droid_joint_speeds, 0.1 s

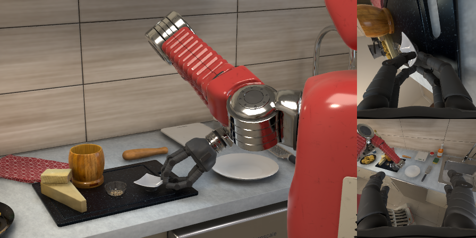R joints 83 38 -24 115 100 -86 104, 431 -90 479, 33 82 -47, 92 -40 -5, 126, tips 18 -74 147, 18 74 147, -18 74 147, -18 -74 147. L joints -57 135 18 110 -91 91 -15, 330 520 38, -42 69 -59, 18 -57 -80, 0, tips 19 8 147, 18 -8 147, -18 -7 147, -18 7 147. Torso joints 471. Camera -962 82 635, 91 29 -30, 30 -95 0

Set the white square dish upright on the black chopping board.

[0.00, 0.00, 0.00, 0.00, 0.00, 0.00, 0.00, 0.00, 0.000, 0.000, 0.000, 0.000, 0.000, 0.000, 0.000, 0.000, 0.000, 0.000, 0.000, 0.000, 0.00, 0.00, 0.00, 0.00, 0.00, 0.00, 0.00, 0.94, 0.000, 0.041, 0.008, 0.000, -0.048, 0.007, 0.000, -0.031, 0.008, 0.000, 0.031, 0.008, 0.000]
